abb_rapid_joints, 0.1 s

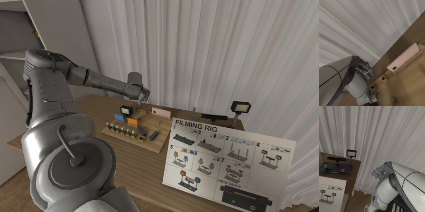R joints 69 57 -33 93 -100 82 -141, 649 -147 320, -10 28 -95, 98 21 -4, 104, tips 9 -10 133, 25 112 135, 7 113 135, -11 113 131. L joints 84 107 -110 110 51 -46 66, 536 677 143, -9 19 -98, -90 -43 0, 45, tips 14 -20 134, 25 -81 135, 7 -81 135, -11 -44 72. Torso joints 667. Base. Head 46 33. Camera 122 71 586, 58 61 -55, 72 -69 0
T_ROB_R: MoveAbsJ [69.2,57.4,-33.2,93.2,-100.4,82.5,-140.8], vmax, fine, tool0;
T_ROB_R: g_MoveTo 103.7;
T_ROB_R: Set_thumb [8.8,-10.0,133.1];
T_ROB_R: Set_index [24.9,112.3,134.9];
T_ROB_R: Set_middle [6.5,112.7,135.3];
T_ROB_R: Set_ring [-11.4,113.1,131.3];
T_ROB_L: MoveAbsJ [83.8,107.0,-110.4,110.5,51.4,-45.6,65.7], vmax, fine, tool0;
T_ROB_L: g_MoveTo 44.8;
T_ROB_L: Set_thumb [13.6,-20.0,133.8];
T_ROB_L: Set_index [25.2,-81.0,135.0];
T_ROB_L: Set_middle [6.5,-81.1,135.0];
T_ROB_L: Set_ring [-10.6,-43.7,71.5];
Set_torso [667.2];
Set_base [0.0,0.0,0.0];
Set_head [46.4,32.8];

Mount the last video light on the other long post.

T_ROB_L: MoveAbsJ [80.2,110.3,-111.5,107.3,50.8,-38.6,61.1], vmax, fine, tool0;
T_ROB_L: g_MoveTo 44.5;
T_ROB_L: Set_thumb [13.5,-20.4,133.7];
T_ROB_L: Set_index [25.2,-80.4,135.0];
T_ROB_L: Set_middle [6.5,-81.0,134.9];
T_ROB_L: Set_ring [-10.6,-43.6,71.2];
